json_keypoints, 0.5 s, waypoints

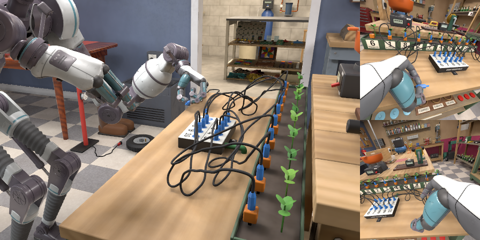R 702 -296 196, 17 62 -76, 97 -25 1, 50, tips 21 9 154, 21 106 155, 9 55 93. L 700 206 29, 2 -64 -77, -100 -2 0, 0, tips 25 -41 133, 28 -67 136, 9 -55 79. Base. Camera 1084 -857 409, -35 86 -37, 93 37 0
{"right": {"points": [681.7, -371.2, 287.5, 668.0, -287.4, 195.7, 736.2, -305.2, 196.4], "thumb": [21.4, 9.4, 153.6], "index": [21.4, 106.0, 154.8], "middle": [8.6, 54.5, 92.9]}, "left": {"points": [697.7, 282.9, 120.6, 689.7, 205.5, 28.8, 709.7, 205.9, 28.8], "thumb": [24.7, -40.9, 133.0], "index": [27.6, -67.4, 135.7], "middle": [8.6, -55.1, 79.3]}, "base": [0.0, 0.0, 0.000]}

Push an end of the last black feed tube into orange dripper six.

{"right": {"points": [681.7, -371.2, 287.5, 668.2, -287.5, 195.6, 736.0, -305.1, 196.3], "thumb": [21.9, 9.0, 153.2], "middle": [8.6, 54.6, 92.3]}, "left": {"points": [718.6, 290.3, 178.7, 713.7, 223.4, 78.7, 733.6, 222.2, 80.6], "thumb": [25.7, -47.4, 130.5], "index": [28.6, -61.4, 132.2], "middle": [8.6, -55.7, 78.7]}, "base": [0.0, 0.1, 0.000]}
